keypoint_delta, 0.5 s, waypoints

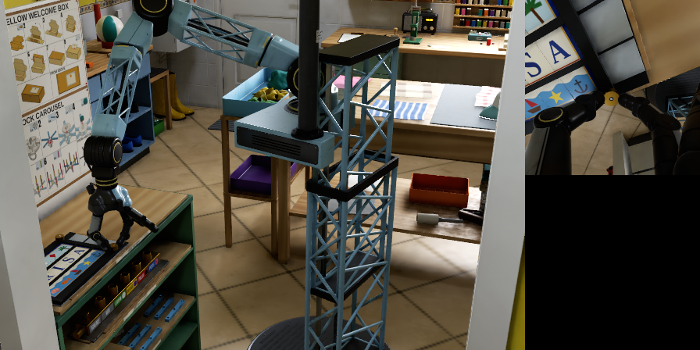R -434 925 1669, 0 100 1, 74 0 68, 19, tips 0 -24 176, 30 119 162, 0 18 178, -30 121 160. Base. Camera 978, 0 40 92, 100 1 0

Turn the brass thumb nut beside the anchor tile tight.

R500500500504499529494499470t500506498i500491507m500494498r500485510 B500500500
